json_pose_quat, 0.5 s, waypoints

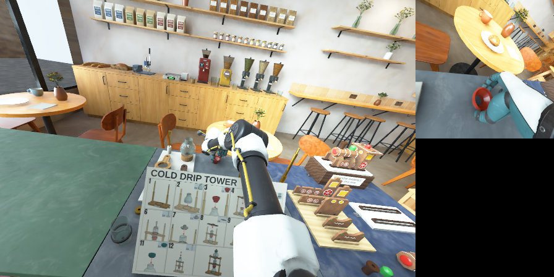R 429 -778 794, 0 0 -100, -3 -100 0, 53, tips 15 12 124, 23 80 125, 7 80 125, -10 40 66, -21 39 60. Base. Head -57 23. Camera 131 -84 1323, 42 -77 -47, -83 -54 15
{"arm": {"position": [0.429, -0.778, 0.794], "rotation": [0.000, -1.000, 0.015, 0.002], "gripper": 0.053, "thumb": [0.015, 0.012, 0.124], "index": [0.023, 0.080, 0.125], "middle": [0.007, 0.080, 0.125], "ring": [-0.010, 0.040, 0.066], "little": [-0.021, 0.039, 0.060]}, "base": [0.000, 0.000, 0.000], "head": [-1.000, 0.398]}

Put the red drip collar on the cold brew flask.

{"arm": {"rotation": [0.000, -1.000, 0.017, 0.001], "gripper": 0.036, "thumb": [0.016, 0.030, 0.121], "index": [0.023, 0.070, 0.124], "middle": [0.006, 0.072, 0.123], "ring": [-0.010, 0.041, 0.062], "little": [-0.020, 0.039, 0.054]}, "head": [-0.998, 0.399]}
